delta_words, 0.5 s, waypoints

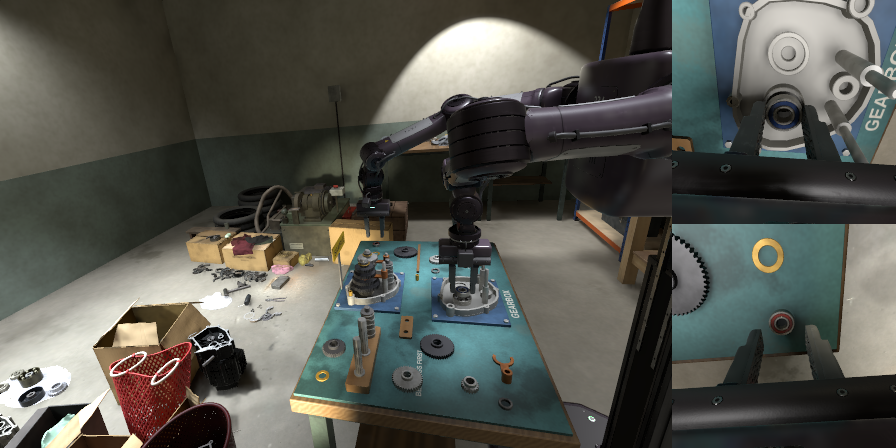R 93 461 1093, 0 100 0, -97 0 25, 39. L 263 457 699, 0 100 0, 97 0 -25, 34. Base. Camera 508, -4 35 94, 99 10 0

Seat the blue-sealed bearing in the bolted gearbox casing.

R right 0 L down 10 near 1 open 10 B500500500
